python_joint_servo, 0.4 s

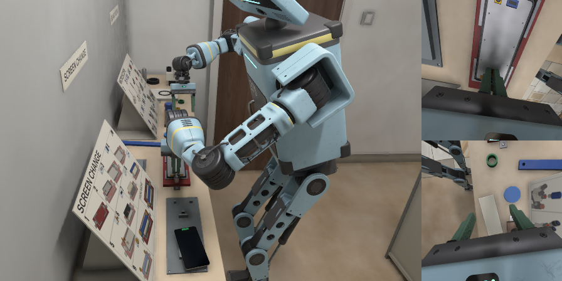R joints 34 82 -36 120 -87 68 -68, 333 -360 883, -3 34 -94, 99 12 1, 76. L joints 68 15 -78 99 -128 95 -13, 385 16 803, 0 0 -100, -100 1 0, 6. Torso joints 469. Base. Camera 437 1093 1518, -14 -87 -48, -99 13 6
right.servo_j([0.594, 1.439, -0.620, 2.092, -1.527, 1.182, -1.181])
right.gripper.move(0.076)
left.servo_j([1.191, 0.268, -1.363, 1.728, -2.239, 1.659, -0.227])
left.gripper.move(0.006)
torso.move(0.469)
base.move(0.000, 0.000, 0.000)

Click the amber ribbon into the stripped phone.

right.servo_j([0.599, 1.433, -0.618, 2.087, -1.526, 1.190, -1.182])
left.servo_j([1.172, 0.271, -1.380, 1.698, -2.260, 1.622, -0.242])
left.gripper.move(0.008)
